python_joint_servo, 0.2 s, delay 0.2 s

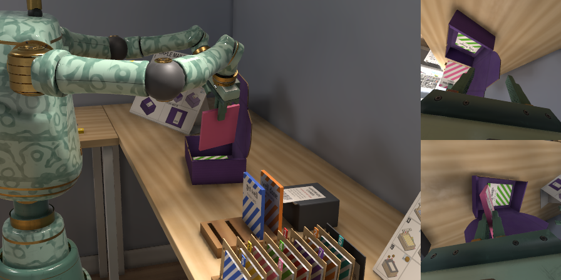R joints 94 31 -85 83 128 -88 64, 542 -80 216, 2 41 -91, -23 89 40, 9. L joints 77 45 -61 69 130 -86 -29, 615 239 215, 23 -64 -73, 94 33 1, 70. Torso joints 362. Base. Camera 161 -1581 647, 22 92 -31, 97 -23 1
right.servo_j([1.647, 0.538, -1.484, 1.457, 2.237, -1.540, 1.119])
right.gripper.move(0.009)
left.servo_j([1.344, 0.777, -1.056, 1.210, 2.271, -1.501, -0.501])
left.gripper.move(0.070)
torso.move(0.362)
base.move(0.000, 0.000, 0.000)

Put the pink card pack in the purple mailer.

right.servo_j([1.639, 0.526, -1.483, 1.464, 2.206, -1.495, 1.161])
right.gripper.move(0.008)
left.servo_j([1.344, 0.777, -1.056, 1.209, 2.272, -1.501, -0.502])
